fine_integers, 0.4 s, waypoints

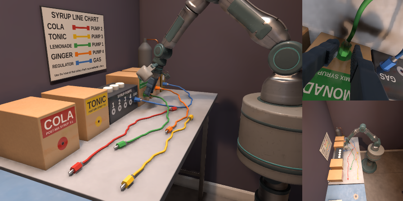R 672 140 72, 32 15 -94, -43 90 0, 28. Base. Camera -218 977 382, 69 -67 -28, -70 -72 0
67237,14032,7184,-6218,27162,1130,2807,0,0,0

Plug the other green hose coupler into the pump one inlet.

57642,26716,8334,-10456,26237,2382,3106,-9,-8,0
